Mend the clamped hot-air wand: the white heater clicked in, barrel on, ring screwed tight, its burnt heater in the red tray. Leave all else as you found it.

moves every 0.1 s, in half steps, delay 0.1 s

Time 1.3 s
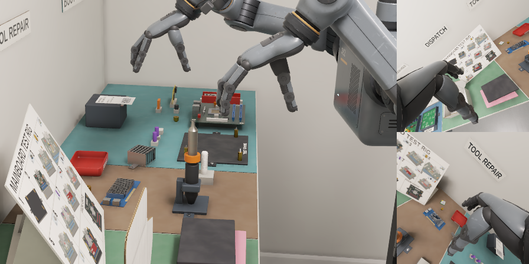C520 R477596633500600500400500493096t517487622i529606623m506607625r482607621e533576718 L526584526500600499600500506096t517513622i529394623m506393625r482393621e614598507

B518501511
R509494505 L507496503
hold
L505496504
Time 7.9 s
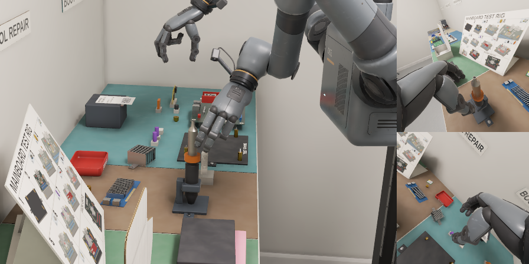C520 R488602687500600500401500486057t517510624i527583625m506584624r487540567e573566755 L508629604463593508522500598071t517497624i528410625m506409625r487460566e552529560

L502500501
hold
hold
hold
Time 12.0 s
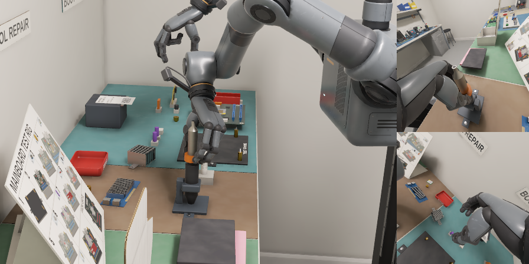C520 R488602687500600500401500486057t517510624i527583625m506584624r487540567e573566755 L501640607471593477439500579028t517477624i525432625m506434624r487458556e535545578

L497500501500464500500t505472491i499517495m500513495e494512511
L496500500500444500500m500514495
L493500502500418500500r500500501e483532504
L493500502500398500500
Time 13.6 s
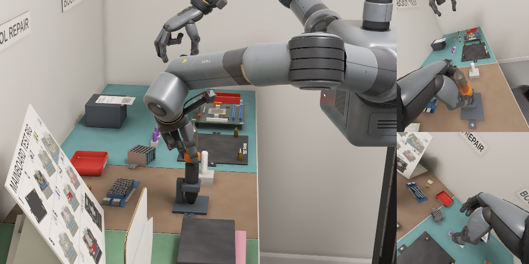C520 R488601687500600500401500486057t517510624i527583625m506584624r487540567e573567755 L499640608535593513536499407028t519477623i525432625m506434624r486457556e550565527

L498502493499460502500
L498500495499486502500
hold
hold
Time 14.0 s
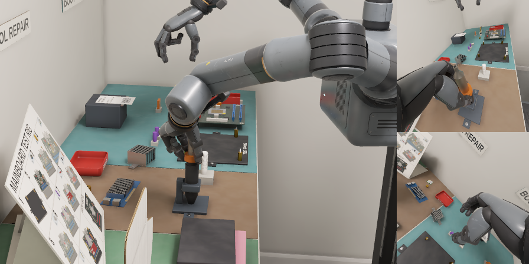C520 R488602688500600500401500486057t517510624i527583625m506584624r487540567e573566755 L499640607531593522558500419028t519478624i525432625m506434624r486457556e558559523

Lt500482495i499512497m500508497
Lt500494499i500504499m500503499
L497502497500504500500t500501500i500499500m500499500
L497502497500506500500t500501500i500499500m500499500
L497502497498510499500t500501500i500498500m500498500
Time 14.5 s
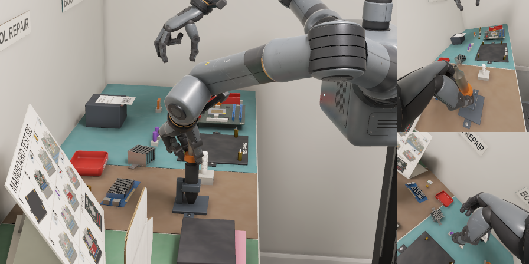C520 R488602687500600500401500486057t517510624i527583625m506584624r487540567e573566755 L499640607531593522557500418031t519479624i526430625m506433625r486457556e558559523

L499500502498518499500t500502500i500498500m500498500
L500500504500536500500t500505500i501495500m500494500r500501502
L500500506499556502500t499506500i501492499m500491500r500501505
L499502508500582500500t498503500i501495499r500503506e435538546
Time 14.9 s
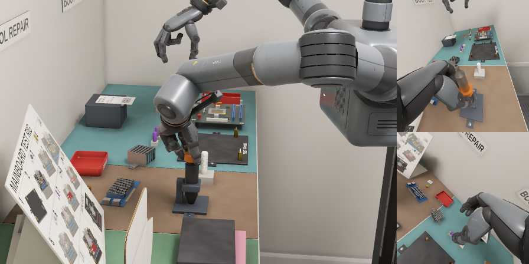C520 R488602687500600500401500486057t517510624i527583625m506584624r487540567e572566755 L499640607535593514539500408039t519482624i526426625m506428625r487458558e554563524

L500502511500602500500r500502506e416538575
L503500514498610499500r500501505e419536589
L506500513498612499500i500501500e429532597
L509500510498614499500r500500502e441526599
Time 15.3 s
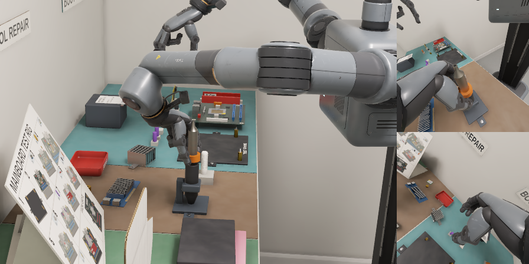C520 R488602687500600500401500486057t517510624i527583625m506584624r487540567e572566755 L499640608535593487464500407046t517484624i526422624m506422625r487460565e539571538

L511498506498614499500e456514594
L511498504497614501500r500500501e469506582
L509500504497614501500e479496571
L508498501499614502500e492454567
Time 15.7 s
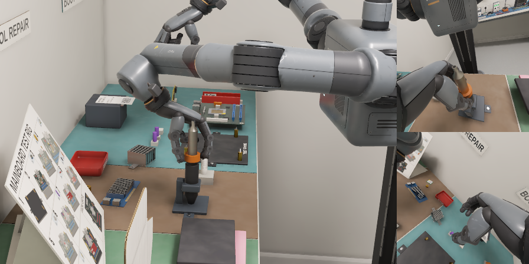C520 R488602687500600500401500486057t517510624i527583625m506584624r487540567e573566755 L500640609513593466406500466045t517484624i526423624m506422625r487460566e529575557

L509498499499614502500e505416566
L508496497497614501500e514414552
L507498494497612501500e517436522
L505498491499612502500e517454489
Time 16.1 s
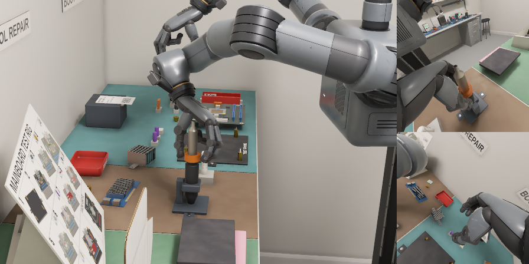C520 R488602688500600500401500486057t517510624i527583625m506584624r487540567e572567755 L501640608482593468413500549045t517484624i526423624m506422625r487460567e529561570

L504500491500612500500e518464468
L504500491500612500500e524466454
L503498493500608500500e528468442
L501498496500592500500e529474440
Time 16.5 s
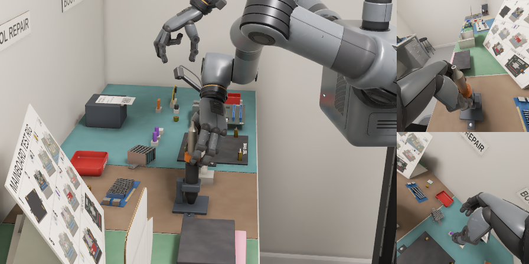C520 R488602687500600500401500486057t517510624i527583625m506584624r487540567e573566755 L501640607463593493479500598045t517484624i526423624m506422625r487460567e533553565

L500500496500570500500
L499500497499538502500
L500498500499512502500
hold
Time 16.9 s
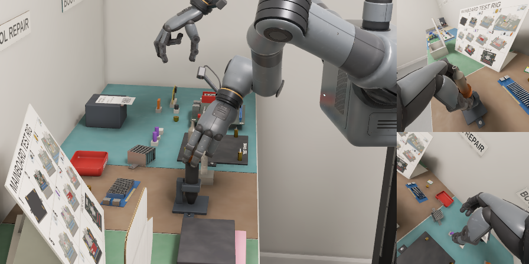C520 R488602687500600500401500486057t517510624i527583625m506584624r487540567e573566755 L501640607463593508522500598045t517484624i526423624m506422625r487460567e538549554

hold
Lt500497500i500502500m500503500
Lt500495500i500504500m500505500
Lt500495500i500504500m500505500
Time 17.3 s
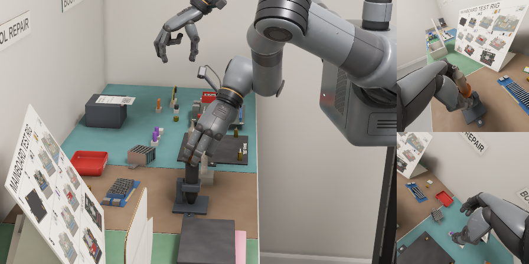C520 R488602687500600500401500486057t517510624i527583625m506584624r487540567e573566755 L501640607463593508522500598043t517483624i526424624m506424625r487460567e538549554

L498500499t500495500i500504500m500505500
Lt500496500i500504500m500505500
L500500500t500496500i500504500m500505500
L500500500500498500500t500501500i500504500m500500499
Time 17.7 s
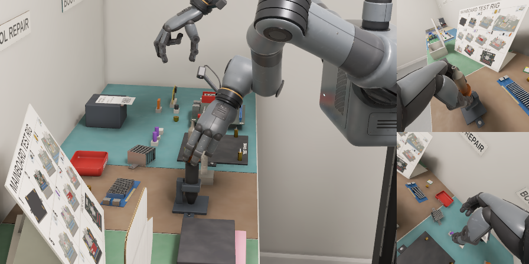C520 R488602687500600500401500486057t517510624i527583625m506584624r487540567e573566755 L501640607463593508522500598033t517478624i526429624m506429625r487460567e538549554

Lt500499499i500499500m500501499
L502500501500496500500t501489498i500503500m500505499r500500499
L502500501500490500500t502481496i500506499m500509498r500500497
L501500503500476500500t501483496i499507498
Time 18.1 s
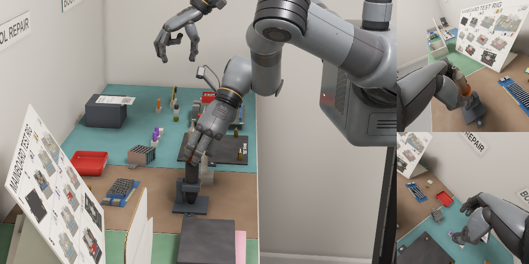C520 R488602687500600500401500486057t517510624i527583625m506584624r487540567e573566755 L501640607463593507519500598031t517477623i526430625m506430625r487460566e538549555

L501500503500462500500t501483496i499508498m500510497r500500497
L501500503500442500500r500500497
L500500504501424498500r500500497e478518547
L500502506503408499500t502482496m500510497r500500497
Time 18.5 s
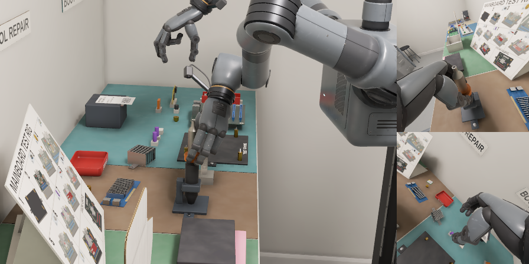C520 R488602687500600500401500486057t517510624i527583625m506584624r487540567e573566755 L501640607463593494484500599029t517476623i526431624m506430625r487460562e535551561

L500500506500400500500t502480495i499509498m500511497r500500497e479530543
L498500506500396500500t502477494i499510498m500512496e484526537
L496502505500394500500t502476493i499511497m500512496r500499498e491510540
L496500505502394501500r500499498
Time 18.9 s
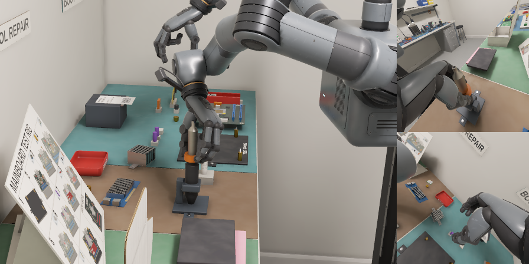C520 R488602687500600500401500486057t517510624i527583625m506584624r487540567e572566755 L500640608477593470420500560029t517476624i526431624m506431625r487460559e530557570

L497500503502394501500e493520495
L496502500503394499500
L496502500502396501500r500499499
L496502500500396500500
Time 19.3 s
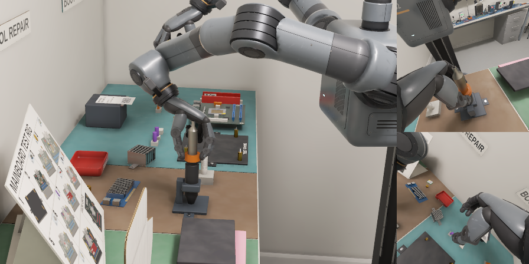C520 R488602687500600500401500486057t517510624i527583625m506584624r487540567e572566755 L500640608506593463401500484029t517476624i525431624m506431625r487459557e529561571

L494502498500394500500e512536406
L495502496502394501500e525552377
L496502494502394501500e543540375
L496502494502394501500e559522383
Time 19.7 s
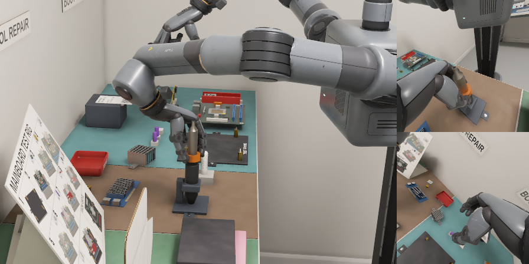C520 R488602687500600500401500486057t517510624i527583625m506584624r487540567e573566755 L500639608531593478443500418029t517477624i525432624m506431624r486458556e532568552

L497502492502392501500
L497502492501392503500
L498502493499398502500
L498502493501412503500
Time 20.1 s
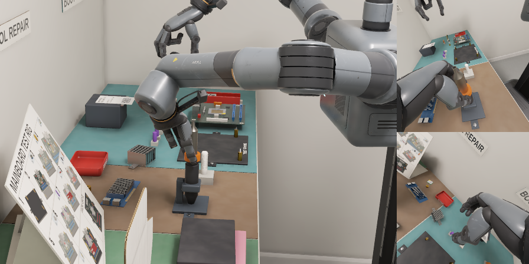C520 R488601687500600500401500486057t517510624i527583625m506584624r487540567e573567755 L500639608537593507520499402029t517477624i525431624m506431624r486458556e546568529

L498502495501432503500e556458470
L499500497502462501500
hold
hold
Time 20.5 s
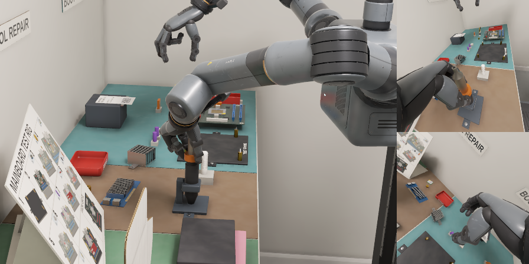C520 R488601687500600500401500486057t517510624i527583625m506584624r487540567e573566755 L500639607531592522558500418029t517477624i525431624m506431625r486458556e558561522

L496500499499500502500
hold
hold
Lt502482495i499507498m500508497
L496502499499504502500t501494499i500502499m500503499
